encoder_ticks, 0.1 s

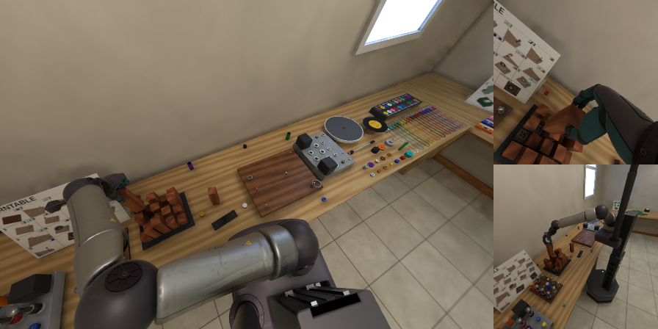R joints -96 63 -60 72 33 40 33, 402 563 318, 1 0 -100, 96 28 1, 35, tips 15 18 124, 24 68 125, 6 68 125, -10 42 56, -22 42 51. Torso joints 850. Base. Camera 12 141 925, 56 -13 -82, -23 -97 0
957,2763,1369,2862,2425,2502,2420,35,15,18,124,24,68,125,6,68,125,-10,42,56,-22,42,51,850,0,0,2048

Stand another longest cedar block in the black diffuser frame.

958,2784,1368,2857,2428,2501,2444,20,16,39,120,23,58,123,6,58,122,-10,43,56,-22,42,51,850,0,0,2048
